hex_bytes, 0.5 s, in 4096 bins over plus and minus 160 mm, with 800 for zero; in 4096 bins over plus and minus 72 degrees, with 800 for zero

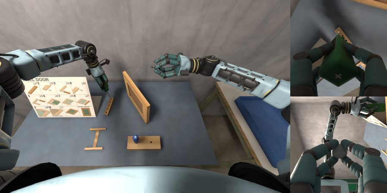R 53 293 362, -100 -1 -1, -1 100 0, 2, tips 19 -7 130, 19 11 130, -19 12 130, -19 -9 130. L -274 493 455, 0 100 0, 68 0 -73, 18, tips 19 16 130, 19 -18 130, -19 -18 130, -19 18 130. Base. Head 0 55. Camera 719, 0 82 57, 100 0 0

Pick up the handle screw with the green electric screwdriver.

800800800800800800FFF80080080080080080080080080080080080083E7E98CE800800800F97800800800800800800800800800800800800800800800800800
